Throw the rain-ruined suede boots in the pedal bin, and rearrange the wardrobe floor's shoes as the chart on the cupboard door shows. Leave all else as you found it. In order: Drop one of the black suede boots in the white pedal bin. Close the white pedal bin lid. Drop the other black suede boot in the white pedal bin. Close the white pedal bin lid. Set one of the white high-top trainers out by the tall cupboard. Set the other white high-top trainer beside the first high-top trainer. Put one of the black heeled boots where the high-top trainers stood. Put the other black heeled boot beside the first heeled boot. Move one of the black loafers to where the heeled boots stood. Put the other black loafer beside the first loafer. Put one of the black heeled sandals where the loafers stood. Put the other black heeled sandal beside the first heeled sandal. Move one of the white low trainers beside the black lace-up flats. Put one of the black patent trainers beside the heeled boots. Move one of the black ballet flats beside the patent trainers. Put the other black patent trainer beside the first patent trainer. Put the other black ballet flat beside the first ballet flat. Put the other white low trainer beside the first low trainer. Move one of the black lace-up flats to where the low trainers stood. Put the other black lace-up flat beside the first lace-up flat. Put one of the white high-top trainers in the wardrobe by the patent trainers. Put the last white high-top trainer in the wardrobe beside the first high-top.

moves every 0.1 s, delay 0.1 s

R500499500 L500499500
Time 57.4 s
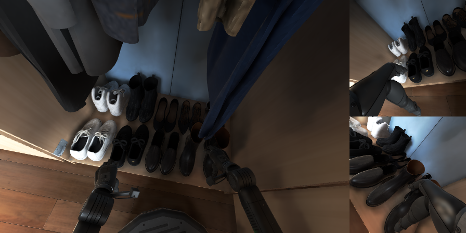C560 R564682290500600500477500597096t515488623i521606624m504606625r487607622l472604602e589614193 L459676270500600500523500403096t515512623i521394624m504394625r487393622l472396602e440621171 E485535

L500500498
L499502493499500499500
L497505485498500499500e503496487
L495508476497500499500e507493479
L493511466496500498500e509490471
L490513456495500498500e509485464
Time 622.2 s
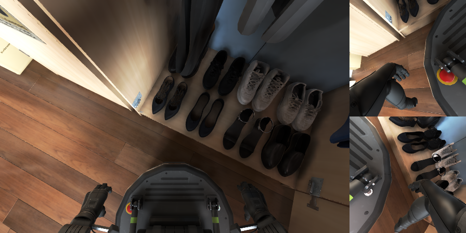C577 R573675199512593466499534594096t515488623i521606624m504606625r487607622l472604602e591567141 L429674199488594467499467406063t515492624i521414625m504414625r487414622l473412610e428568135 E500546

B483515438
B485513446
B488511455
B490509466
B494506477
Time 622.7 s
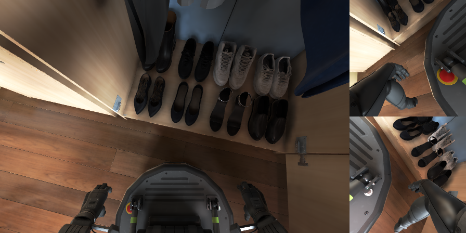C577 R573675199513593466499534594096t515488623i521606624m504606625r487607622l472604602e591567141 L429674199488594467499467406063t515492624i521414625m504414625r487414622l473412610e428568135 E500546

B497502489
hold
hold
hold
hold
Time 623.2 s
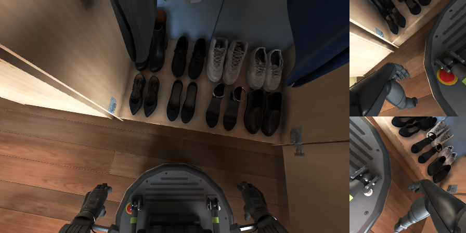C577 R573675199513593466499534594096t515488623i521606624m504606625r487607622l472604602e591567141 L429674199488594467499467406063t515492624i521414625m504414625r487414622l473412610e428568134 E500546

hold
hold
hold
hold
hold
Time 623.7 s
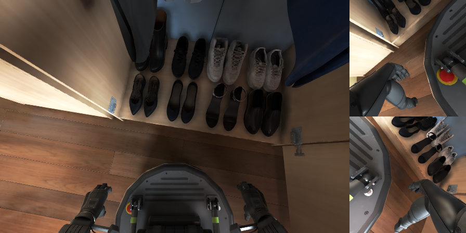C577 R573675199513593466499534594096t515488623i521606624m504606625r487607622l472604602e591567141 L429674198488594467499467406063t515492624i521414625m504414625r487414622l473412610e428568134 E500546

hold
hold
hold
hold
hold
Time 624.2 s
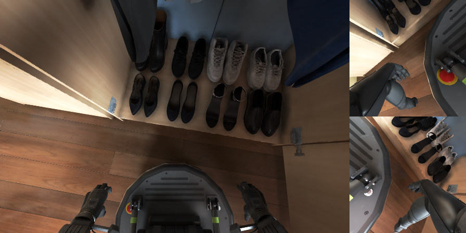C577 R573675199513593466499534594096t515488623i521606624m504606625r487607622l472604602e591567141 L429674198488594467499467406063t515492624i521414625m504414625r487414622l473412610e428568134 E500546

done
